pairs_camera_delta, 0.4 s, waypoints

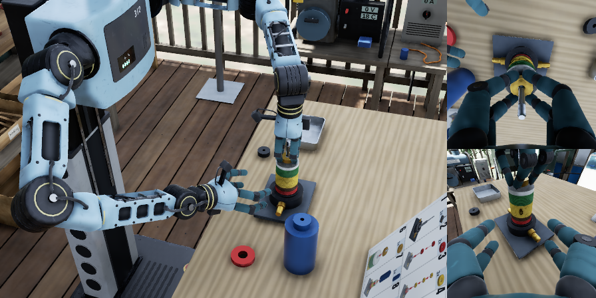R 71 97 1329, 76 -8 64, 60 48 -64, 74, tips 18 -45 131, 19 45 131, -19 45 131, -19 -45 131. L 161 18 1354, 4 78 62, 25 -61 75, 3, tips 20 9 130, 19 -11 130, -19 -11 130, -19 11 130. Base. Camera 1017, -4 -78 -62

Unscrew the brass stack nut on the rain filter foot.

R: position x=-1 y=+0 z=+0 grip=+1 index index_x=+0 index_y=+1 index_z=+0 middle middle_x=+0 middle_y=+0 middle_z=-1 ring ring_x=+0 ring_y=+0 ring_z=+0 | L: position x=-1 y=-1 z=-1 rotation rx=-2.6 ry=-47.0 rz=-37.4 grip=-3 thumb thumb_x=-1 thumb_y=-9 thumb_z=-4 index index_x=+0 index_y=+15 index_z=-7 middle middle_x=+0 middle_y=+16 middle_z=-8 ring ring_x=+0 ring_y=-17 ring_z=-8 | base forward=+0 left=+0 turn_left=+0.0
